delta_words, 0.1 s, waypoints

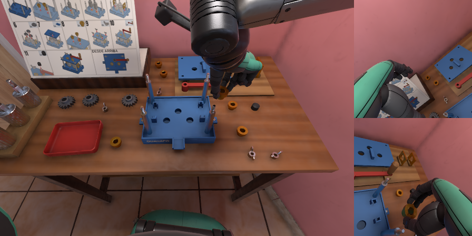R 104 268 275, 2 100 1, 71 -2 71, 24, tips 16 27 124, 23 66 125, 6 66 125, -10 43 56, -22 42 51. L -64 68 387, 0 100 0, -11 0 -99, 96, tips 15 12 123, 21 -106 124, 4 -106 125, -13 -107 122, -28 -104 102. Base. Head 6 46. Camera 1266, -1 81 58, 100 2 0

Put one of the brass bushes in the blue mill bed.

R left 62 down 22 away 10 ccw 6 close 14t500516496i499494498m500491496r500500500l501500500 L right 0 E502499
